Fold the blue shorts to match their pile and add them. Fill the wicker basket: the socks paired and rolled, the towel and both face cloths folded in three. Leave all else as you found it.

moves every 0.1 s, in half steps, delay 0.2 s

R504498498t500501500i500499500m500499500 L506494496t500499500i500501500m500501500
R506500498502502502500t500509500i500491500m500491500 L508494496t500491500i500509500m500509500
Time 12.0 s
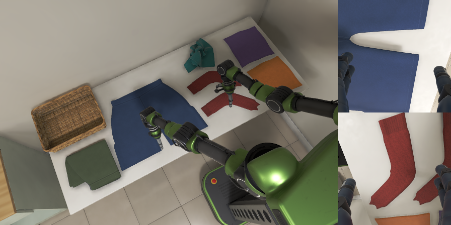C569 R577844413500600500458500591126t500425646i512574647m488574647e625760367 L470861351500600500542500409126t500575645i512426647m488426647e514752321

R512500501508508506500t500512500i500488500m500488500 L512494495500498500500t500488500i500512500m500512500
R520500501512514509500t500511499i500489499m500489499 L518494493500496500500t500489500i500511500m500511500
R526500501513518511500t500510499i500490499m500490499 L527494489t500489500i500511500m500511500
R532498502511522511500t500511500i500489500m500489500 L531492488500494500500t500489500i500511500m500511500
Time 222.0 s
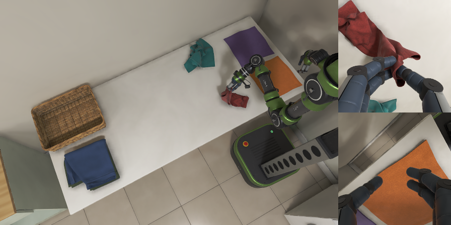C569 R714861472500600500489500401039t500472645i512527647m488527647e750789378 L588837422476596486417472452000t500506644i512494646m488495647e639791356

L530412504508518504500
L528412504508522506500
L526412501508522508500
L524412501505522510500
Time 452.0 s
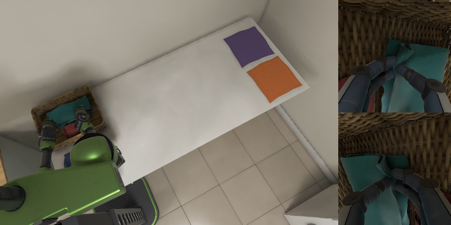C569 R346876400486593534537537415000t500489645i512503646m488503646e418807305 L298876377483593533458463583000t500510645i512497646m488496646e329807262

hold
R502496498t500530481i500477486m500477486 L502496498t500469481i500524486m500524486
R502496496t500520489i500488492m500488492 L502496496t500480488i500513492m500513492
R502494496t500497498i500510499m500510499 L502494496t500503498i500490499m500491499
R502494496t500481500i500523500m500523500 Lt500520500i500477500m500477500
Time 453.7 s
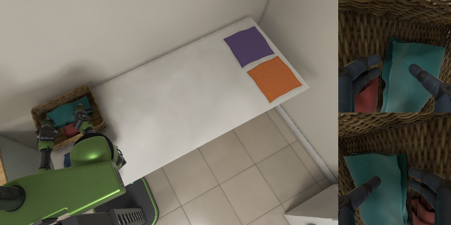C569 R347871398487594531537533413045t500468646i512531647m488531646e420807304 L299871375485594530457466584046t500532645i512469646m488469646e330807260

R502432492492498496500 L504432492492500496500
R502432492494500498500 L504432492494500496500
R502432494494500498500 L502432494494500498500
R502432494494500498500 L502434496494500498500
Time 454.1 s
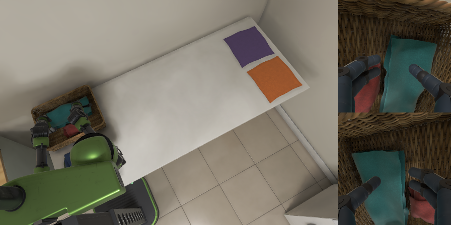C569 R348859397490597523538526411045t500468646i512531647m488531646e419807304 L300859374488597523455474586046t500532645i512469646m488469646e329807261

R500442498494500498500 L502444498494500498500
R500458498 L500456498
R502476498498500498500 L500474498
R502488498
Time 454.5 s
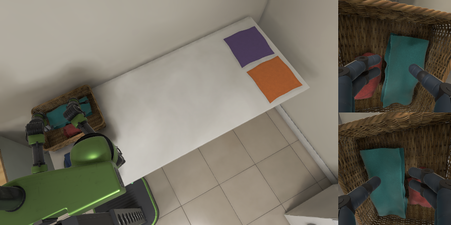C569 R348848396491598520539522411045t500468646i512531647m488531646e418807305 L300848373490598520455478587046t500532645i512469646m488469646e329807262

hold
hold
hold
hold
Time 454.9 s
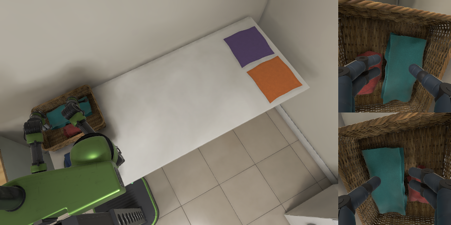C569 R348845396492598519539521410045t500468646i512531647m488531646e418806306 L300845373490598519455479587046t500532645i512469646m488469646e329807263

hold
B500499500
B500497500
B500494500
B500490500
B500486500
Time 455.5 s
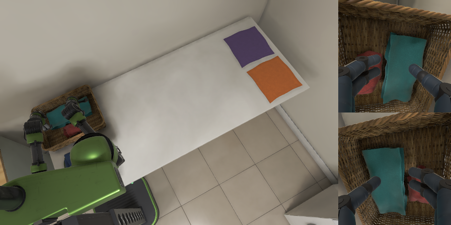C569 R349845396492598519539521410045t500468646i512531647m488531646e418806306 L300845373490598519455479587046t500532645i512469646m488469646e329807263

B499482500
B499479500
B499476500
B500473500
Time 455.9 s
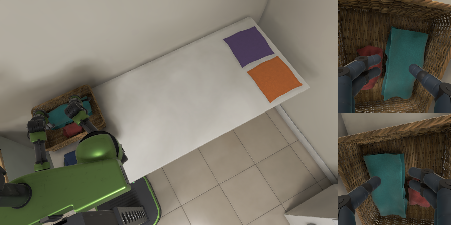C569 R354845398492598519539521410045t500468646i512531647m488531646e423806309 L305845375491598519455479587046t500532645i512469646m488469646e335807265

B499469500
B499466500
B499463500
B499460500
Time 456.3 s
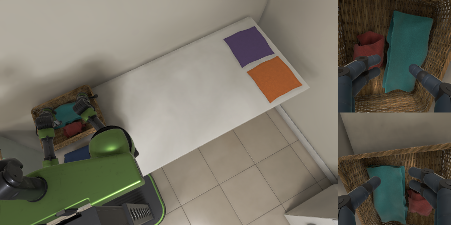C569 R364845403492598519539521410045t500468646i512531647m488531646e434806313 L316845380490598519455479587046t500532645i512469646m488469646e345807270

B499457500
B499454500
B499451500
B499449500
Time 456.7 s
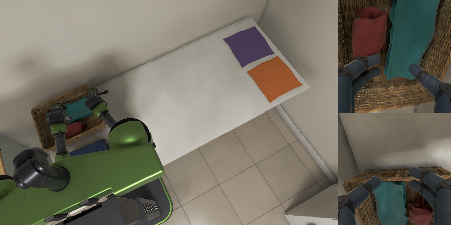C569 R380845410492598519539521410045t500468646i512531647m488531646e450806320 L332845387490598519455479587046t500532645i512469646m488469646e361807277

B499447500
B498444500
B498441500
B498439500
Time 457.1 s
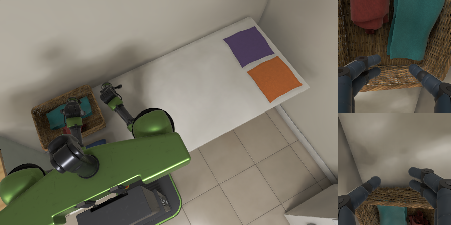C569 R400845419492598519539521410045t500468646i512531647m488531646e470806329 L352845396490598519455479587046t500532645i512469646m488469646e381807286

B499438499
B499436499
B498434500
B498432500
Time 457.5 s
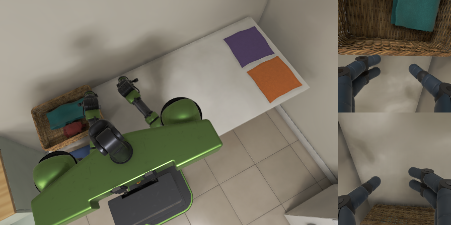C569 R425845429492598519539521410045t500468646i512531647m488531646e494806339 L376845406490598519455479587046t500532645i512469646m488469646e405807296

B498431500
B499429500
B498428500
B498428500
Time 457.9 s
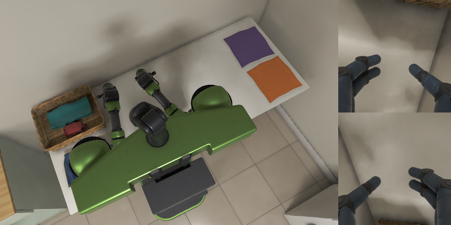C569 R452845441492598519539521410045t500468646i512531647m488531646e521806351 L403845418490598519455479587046t500532645i512469646m488469646e432807308

B498427500
B499426500
B498426500
B498426500
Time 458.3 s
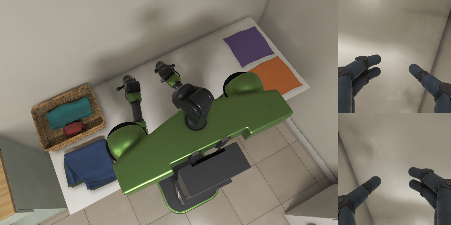C569 R481845453492598519539521410045t500468646i512531647m488531646e550806364 L432845430490598519455479587046t500532645i512469646m488469646e461807321

B498425500
B498425500
B498426500
B498426500
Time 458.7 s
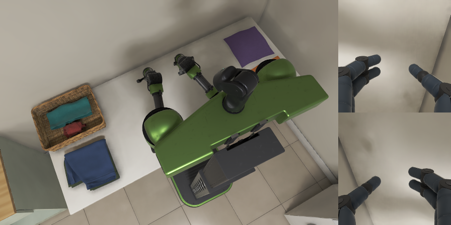C569 R510845466492598519539521410045t500468646i512531647m488531646e579806376 L462845443490598519455479587046t500532645i512469646m488469646e491807333

B498427500
B498427500
B499428499
B499429500
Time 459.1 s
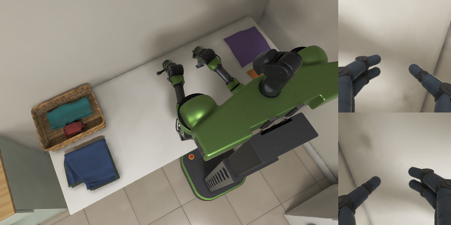C569 R540845479492598519539521410045t500468646i512531647m488531646e609806389 L491845456490598519455479587046t500532645i512469646m488469646e520807346

B498431500
B498432500
B498434500
B498435500
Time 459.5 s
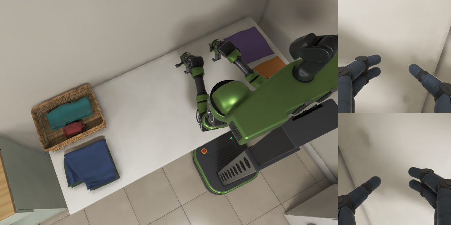C569 R568845492492598519539521410045t500468646i512531647m488531646e637806402 L520845469490598519455479587046t500532645i512469646m488469646e548807359

B498437500
B499439500
B499441500
B499443500
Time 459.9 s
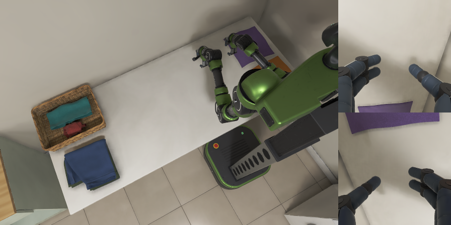C569 R594845503492598519539521410045t500468646i512531647m488531646e663806413 L546845480490598519455479587046t500532645i512469646m488469646e574807370

B498446500
B498449500
B499451500
B499453500
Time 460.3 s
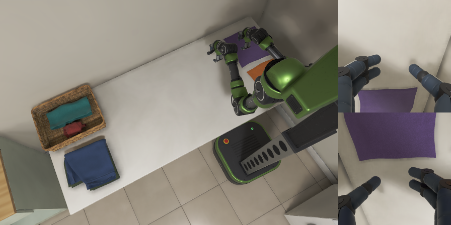C569 R617845513492598519539521410045t500468646i512531647m488531646e686806423 L568845490490598519455479587046t500532645i512469646m488469646e597807380

B499456499
B499460499
B499463500
B499465500
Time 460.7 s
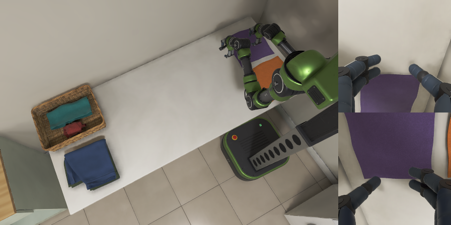C569 R636845521492598519539521410045t500468646i512531647m488531646e705806431 L587845498490598519455479587046t500532645i512469646m488469646e616807388

B499468500
B500472500
B500476500
B499479500
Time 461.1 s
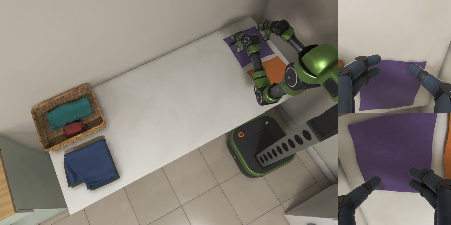C569 R650845527492598519539521410045t500468646i512531647m488531646e719806437 L601845504490598519455479587046t500532645i512469646m488469646e630807394

B499482500
B500485500
B500489500
B500493500
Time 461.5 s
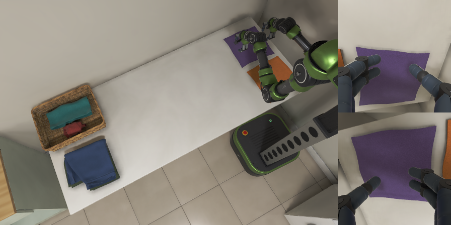C569 R659845531492598519539521410045t500468646i512531647m488531646e728806441 L610845508490598519455479587046t500532645i512469646m488469646e639807398

B500496500
hold
hold
hold
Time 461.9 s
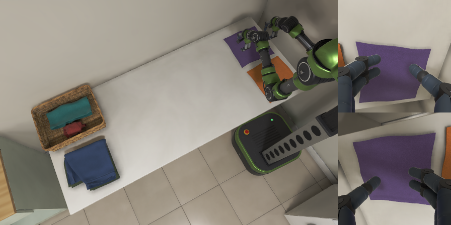C569 R662845532492598519539521410045t500468646i512531647m488531646e731806442 L613845509490598519455479587046t500532645i512469646m488469646e642807399

hold
hold
R508510502498500500500 L508510502498500500500
R516524507494500498500 L516524507494500498500
